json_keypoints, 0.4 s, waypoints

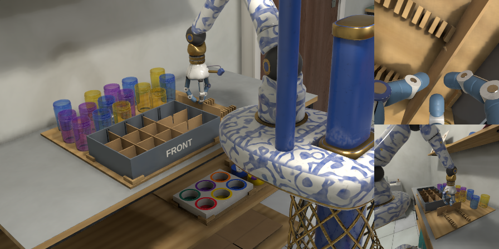R 508 -94 92, 0 0 -100, 1 100 0, 20, tips 0 -18 147, 16 9 147, -16 9 146. Base. Camera -712 1104 803, 66 -61 -43, -70 -72 -5
{"arm": {"points": [508.8, -94.0, 211.6, 508.1, -114.1, 91.6, 508.5, -73.7, 91.6], "thumb": [0.0, -18.3, 146.8], "index": [15.9, 8.9, 146.5], "middle": [-15.6, 9.1, 146.3]}, "base": [0.0, 0.0, 0.000]}

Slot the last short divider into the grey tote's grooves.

{"arm": {"points": [508.2, -94.2, 191.7, 507.7, -108.9, 71.7, 508.0, -79.6, 71.7], "thumb": [0.0, -11.2, 146.8], "index": [10.1, 5.8, 146.7], "middle": [-10.4, 6.0, 146.4]}, "base": [0.0, 0.1, 0.000]}
